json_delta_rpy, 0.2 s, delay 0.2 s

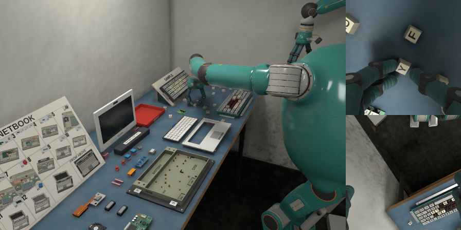R 290 -231 263, 0 0 -100, 0 100 0, 126, tips 0 -75 146, 12 74 147, -12 74 147. L 636 131 20, 0 1 -100, -75 -66 0, 15, tips 0 17 146, 12 -15 147, -12 -16 147. Base. Camera -483 1072 710, 72 -51 -46, -58 -81 -2

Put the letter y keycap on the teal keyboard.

{"left": {"position": {"x": -0.5, "y": -0.3, "z": -0.2}, "grip": 0.02, "thumb": {"thumb_x": 0.0, "thumb_y": 0.8, "thumb_z": 0.1}, "index": {"index_x": 0.0, "index_y": 0.5, "index_z": -0.5}, "middle": {"middle_x": 0.0, "middle_y": 3.4, "middle_z": 0.1}}}
